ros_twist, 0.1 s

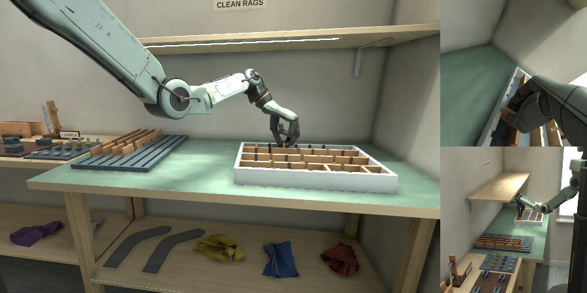R 777 218 67, 5 -2 -100, 82 -56 6, 4, tips 19 44 149, 31 66 150, 8 67 150, -13 46 71. Base. Camera 255 -464 295, 35 89 -28, 93 -37 -2

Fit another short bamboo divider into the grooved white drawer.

twist: {linear: {x: 0.001, y: 0.000, z: -0.047}, angular: {x: 0.00, y: 0.00, z: 0.00}}
gripper: {position: 0.000}
thumb: {thumb_x: 0.000, thumb_y: 0.000, thumb_z: 0.000}
index: {index_x: 0.000, index_y: 0.000, index_z: 0.000}
middle: {middle_x: 0.000, middle_y: 0.000, middle_z: 0.000}
ring: {ring_x: 0.000, ring_y: 0.000, ring_z: 0.000}
cmd_vel: {linear: {x: 0.000, y: 0.000}, angular: {z: 0.00}}
